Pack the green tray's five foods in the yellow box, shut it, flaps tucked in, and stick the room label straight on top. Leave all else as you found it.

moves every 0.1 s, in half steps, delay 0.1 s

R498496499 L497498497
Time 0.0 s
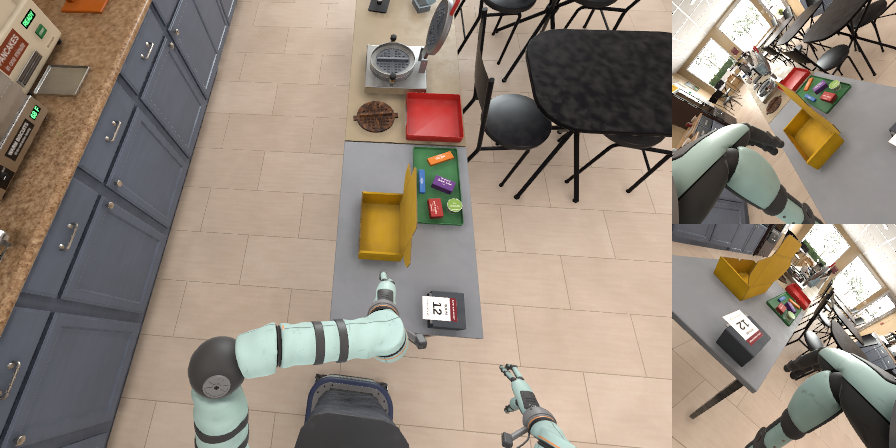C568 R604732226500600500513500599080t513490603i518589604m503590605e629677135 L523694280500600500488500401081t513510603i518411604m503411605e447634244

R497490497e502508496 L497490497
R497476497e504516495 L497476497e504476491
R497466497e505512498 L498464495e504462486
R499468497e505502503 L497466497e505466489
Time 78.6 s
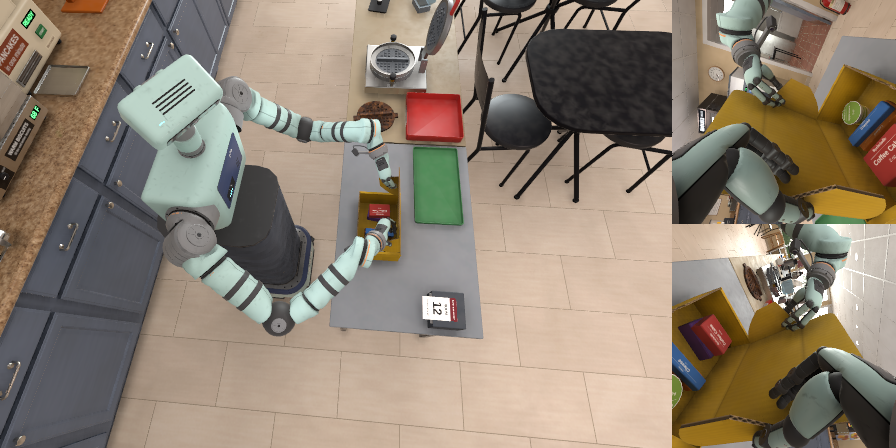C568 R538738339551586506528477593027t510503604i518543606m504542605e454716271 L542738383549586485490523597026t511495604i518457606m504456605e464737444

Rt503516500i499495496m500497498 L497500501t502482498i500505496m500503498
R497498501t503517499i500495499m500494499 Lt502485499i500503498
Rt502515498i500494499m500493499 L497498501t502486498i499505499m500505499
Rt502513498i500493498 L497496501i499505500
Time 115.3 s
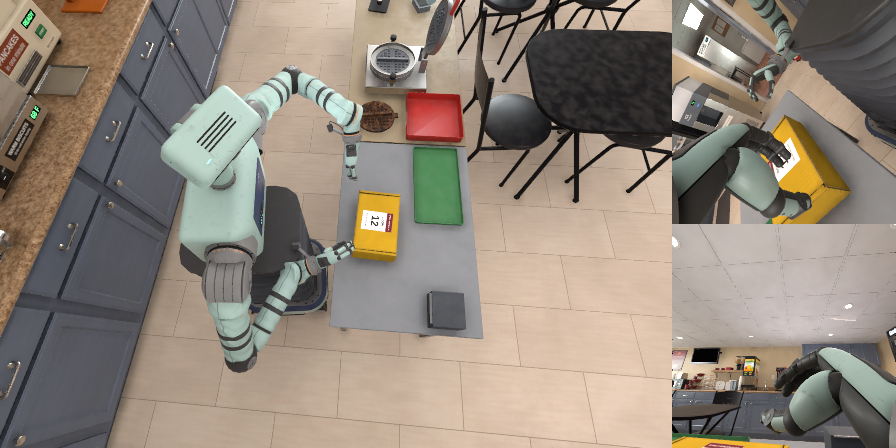C568 R501745332570529565561428467026t513520605i518558606m504559605e422745247 L508740402518598497506502600042t512488604i518434605m504433605e453706476

hold
hold
hold
hold
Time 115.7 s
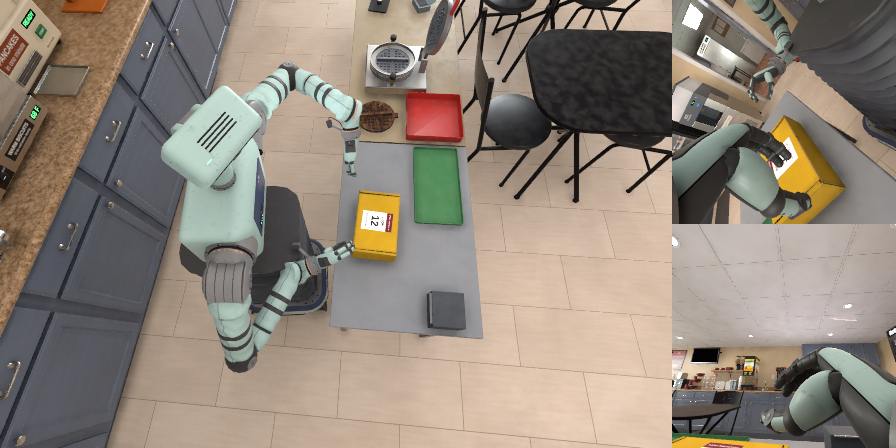C568 R502745332570529565561428467026t513520605i518558606m504559605e422745247 L508739403517599498506501600042t512488604i518434606m504433605e453705477

hold
R496498498
hold
hold
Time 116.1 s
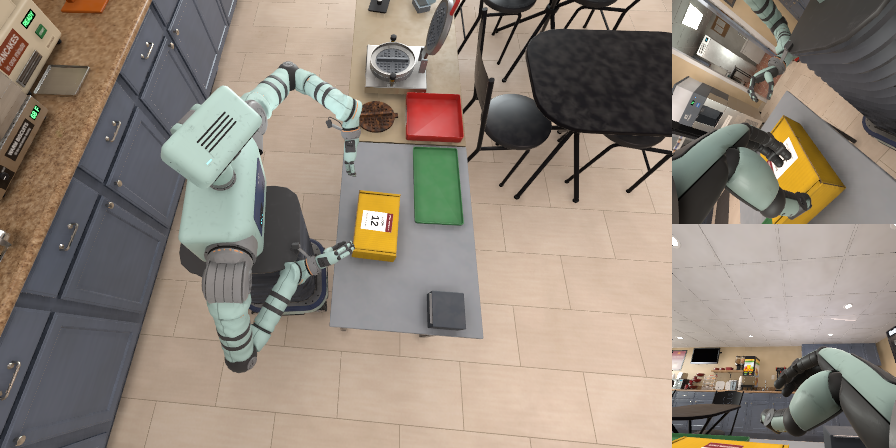C568 R501745332570529565561428467026t513520605i518558606m504559605e422745247 L508739403517599498506501600042t512488604i518434606m504433605e453705477

hold
hold
hold
hold
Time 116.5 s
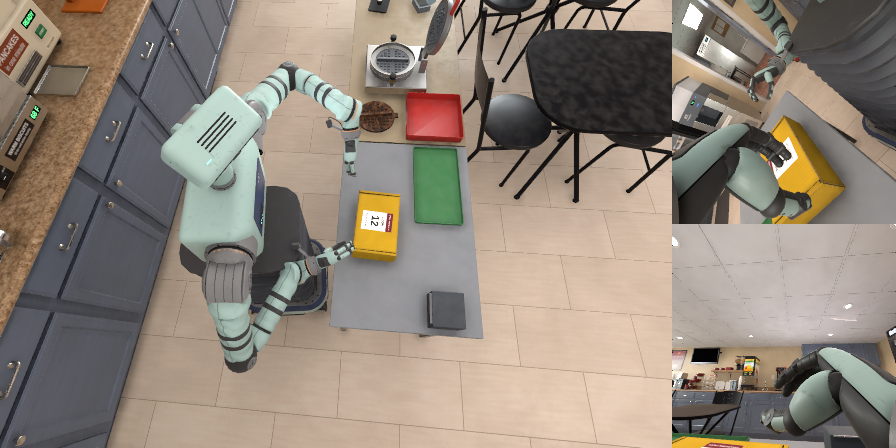C568 R501745332570529565561428467026t513520605i518558606m504559605e422745247 L508739403517599498506501600042t512488604i518434606m504433605e453705477

done
